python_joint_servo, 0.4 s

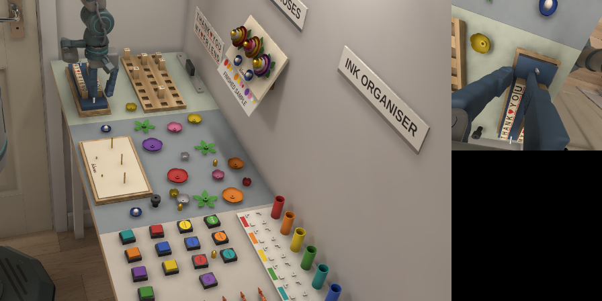R joints 4 42 125 2 14 -80, 452 -29 897, -1 1 -100, -96 27 1, 26. Torso joints 301. Base. Camera -222 -1349 1886, 54 57 -62, 79 -60 13
arm.servo_j([0.072, 0.731, 2.183, 0.028, 0.238, -1.398])
arm.gripper.move(0.026)
torso.move(0.301)
base.move(0.000, 0.000, 0.000)

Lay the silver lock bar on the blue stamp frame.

arm.servo_j([0.070, 0.701, 2.190, 0.025, 0.260, -1.394])
